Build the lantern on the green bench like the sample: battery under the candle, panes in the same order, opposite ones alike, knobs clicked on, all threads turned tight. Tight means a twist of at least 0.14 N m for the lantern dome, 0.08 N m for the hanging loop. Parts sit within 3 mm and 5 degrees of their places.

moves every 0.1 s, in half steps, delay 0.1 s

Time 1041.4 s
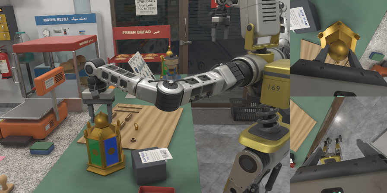C520 R607548610500600500577500564110e675510596 L452602465500600500401500515058e514566434

L500500500500548500500
L500500500500588500500
L500500500500606500500
L500500500500610500500
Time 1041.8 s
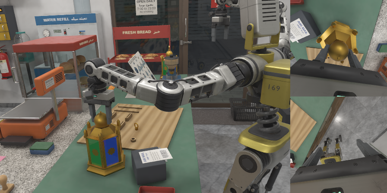C520 R607548610500600500577500564110e675510596 L452602465500600500412500547058e514566434

L501500499500612500500
L501500499500612500500
L501500499500610500500
L501500499500610500500
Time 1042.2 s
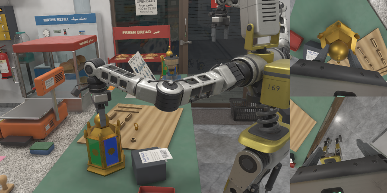C520 R607548610500600500577500564110e675510596 L452602465500600500476500597058e514566434

L501500499500612500500
L501500499499612501500
L501500499500610500500
L500500497500610500500
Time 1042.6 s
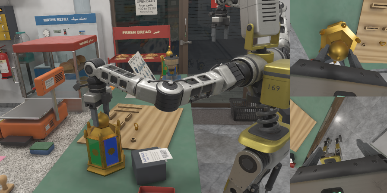C520 R607548610500600500577500564110e675510596 L452602465500600500556500583058e514566434

L500500497500612500500
L500500497500612500500
L500500497500610500500
L500500497500610500500
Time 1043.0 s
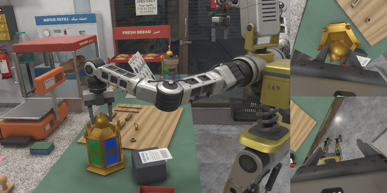C520 R607548610500600500577500564110e675510596 L452602465500600500599500514058e514566434

L500500497500612500500
L500500497500604500500
L499500499500564500500
L499500499500522500500
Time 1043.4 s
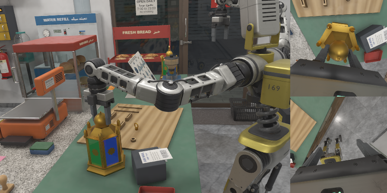C520 R607548610500600500577500564110e675510596 L452602465500600500583500445058e514566434

hold
hold
hold
L499500499499500501510
L499500499499500501509
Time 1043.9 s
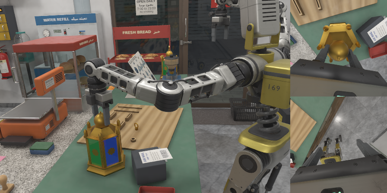C520 R607548610500600500577500564110e675510596 L452602465501600500572500430058e514566434

hold
hold
L501500501500474500500
L501500501500430500500
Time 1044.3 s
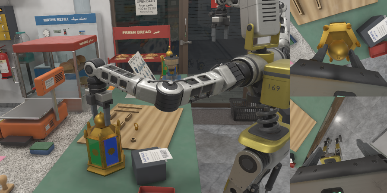C520 R607548610500600500577500564110e675510596 L452602465500600500573500432067e514566434

L500500500500400500500
L500500500500390500500
L500500500501390501500
L500500500501390501500
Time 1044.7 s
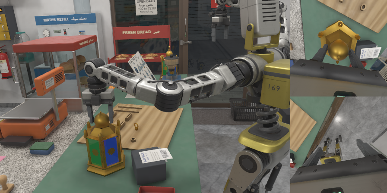C520 R607548610500600500577500564110e675510596 L452602465500600500600500498067e514566434

L500500500500388500500
L500500500500388500500
L500500500500390500500
L500500500500390500500
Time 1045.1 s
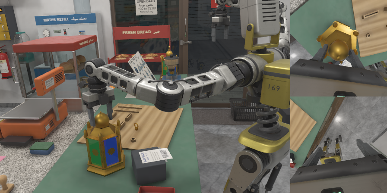C520 R607548610500600500577500564110e675510596 L452602465500600500575500566067e514566434

L500502500500388500500
L500500500500388500500
L500500500500390500500
L500500500500390500500
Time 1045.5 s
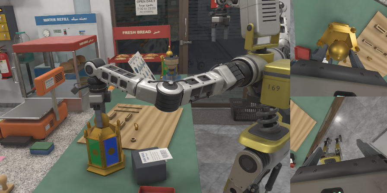C520 R607548610500600500577500564110e675510596 L452602465500600500502500600067e514566434

L500500500500388500500
L500500500500388500500
L500500500500390500500
L500500500500390500500
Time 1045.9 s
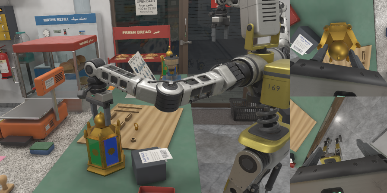C520 R607548610500600500577500564110e675510596 L452602465500600500420500560067e514566434

L500500500500414500500
L500500500500458500500
hold
hold
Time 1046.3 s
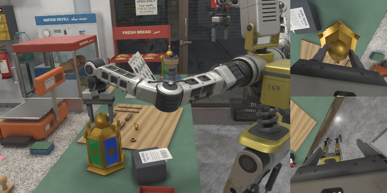C520 R607548610500600500577500564110e675510596 L452602465500600500401500515067e514566434

L500500500500500500478
hold
hold
hold
L500500500500524500500
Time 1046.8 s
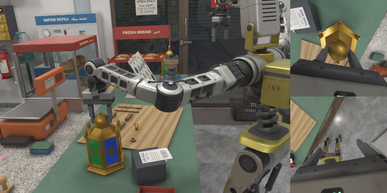C520 R607548610500600500577500564110e675510596 L452602465500600500401500515057e514566434

L500500500500566500500
L500502500500596500500
L500502500500604500500
L500502500500604500500
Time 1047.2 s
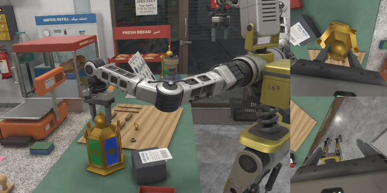C520 R607548610500600500577500564110e675510596 L452602465500600500416500554057e514566434

L500502500500606500500
L501502499500606500500
L501502499500604500500
L501502499500604500500
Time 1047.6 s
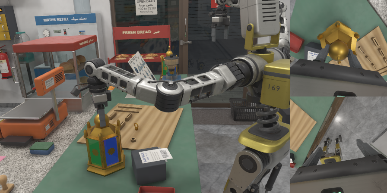C520 R607548610500600500577500564110e675510596 L452602465500600500479500598057e514566434

L501502499500606500500
L501502499500606500500
L501502499500606500500
L501504499500604500500
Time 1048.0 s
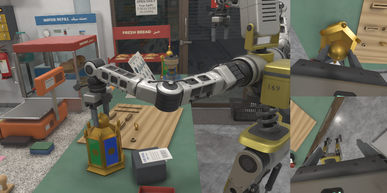C520 R607548610500600500577500564110e675510596 L452602465500600500555500583057e514566434

L500504497500604500500
L500504497500606500500
L500504497500606500500
L500504497500604500500
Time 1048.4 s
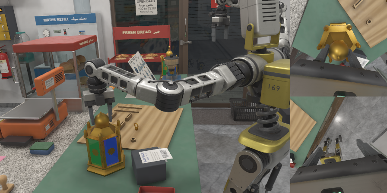C520 R607548610500600500577500564110e675510596 L452602465500600500598500519057e514566434

L500504497500604500500
L500504497500588500500
L500504497500556500500
L500504497500534500500
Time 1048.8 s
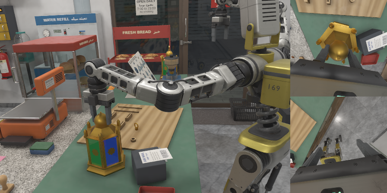C520 R607548610500600500577500564110e675510596 L452602465500600500586500448057e514566434

L500504497500528500500
L499506499500522500500
L499506499500512500500
hold
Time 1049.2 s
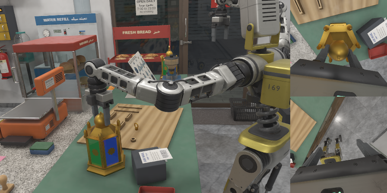C520 R607548610500600500577500564110e675510596 L452602465500600500573500431057e514566434

hold
hold
hold
L499506499500520500500
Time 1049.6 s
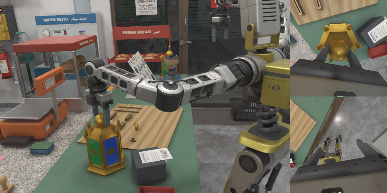C520 R607548610500600500577500564110e675510596 L452602465500600500572500431057e514566434

L499506499500534500500
L500506500500526500500
L500506500500512500500
hold
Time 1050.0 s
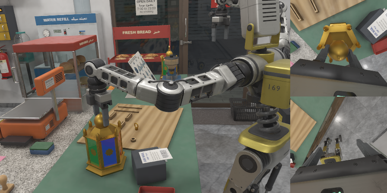C520 R607548610500600500577500564110e675510596 L452602465500600500561500421057e514566434

hold
L499506501
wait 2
L500502500500500500500
hold
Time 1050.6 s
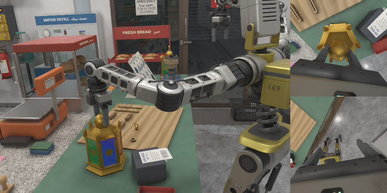C520 R607548610500600500577500564110e675510596 L452602465500600500561500420057e514566434

hold
hold
L500500500
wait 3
L500500500500500500511
hold
hold
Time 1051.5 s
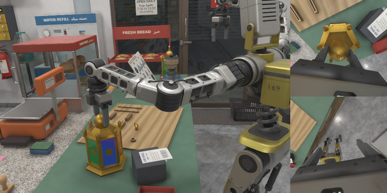C520 R607548610500600500577500564110e675510596 L452602465500600500561500421069e514566433

hold
L500496500
L500486500500502500500
L499474501
L499470501500502500500
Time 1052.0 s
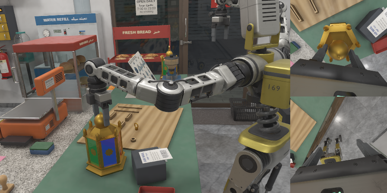C520 R607548610500600500577500564110e675510596 L452601465500600500560500420068e514566434

L500470500
L501470501
Re500500500 L499470501e494492511
Re500500500 L505474517500488500460e497480506
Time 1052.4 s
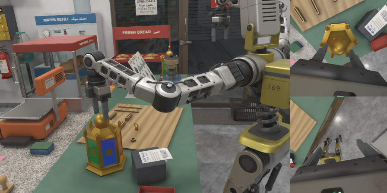C520 R607548610500600500577500564110e675510596 L452595465500600500560500420068e512568437

L521478543500466500500e496482501
Re501498501 L532498571500450500500e498490504
L537528585500440500500
L539548589500436500500
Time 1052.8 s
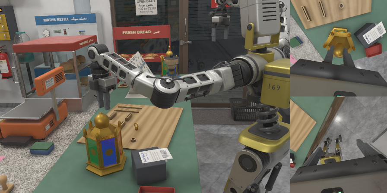C520 R607548610500600500577500564110e675510596 L456590474500600500576500435028e511564438

L540558591500434500500
L541562590501434499500
L540562588501436499500
L537560588501436499500
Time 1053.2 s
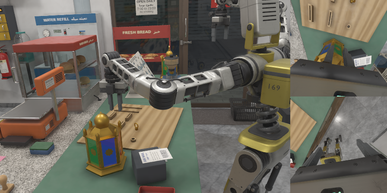C520 R607548610500600500577500564110e675510596 L464602493500600500597500478028e510567441

L539560589500434500500e486522538
L540560588501434501500
L539558589501436501500
L539560587500436500500
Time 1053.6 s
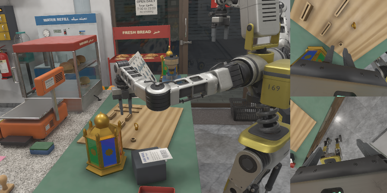C520 R607548610500600500577500564110e675511596 L473615513500600500597500526028e506572450

L536560584500438500500
L528552566501450499500
L517538536501472499500
L505522512501488501500
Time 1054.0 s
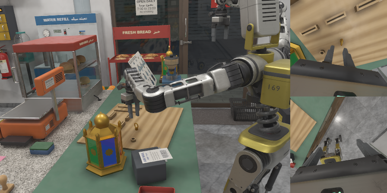C520 R607548610500600500577500564110e675510596 L480627529500600500579500561028e504580463

L501510501
L500502500
hold
hold
hold
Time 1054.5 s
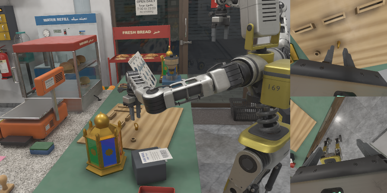C520 R607548610500600500577500564110e675510596 L481631532500600500573500568028e504581464

L500512500
L500528500
L500540500
L500544500
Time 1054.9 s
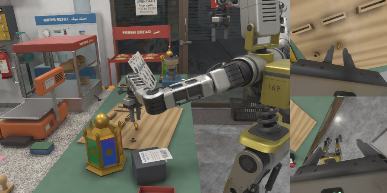C520 R607548610500600500577500564110e675511596 L481635532500600500573500568028e505582464

L501540501
L500532500
L500518500
hold
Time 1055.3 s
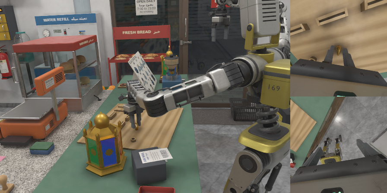C520 R607548610500600500577500564110e675511596 L481643532500600500573500568028e505584464

hold
L500500500500500500472
hold
hold
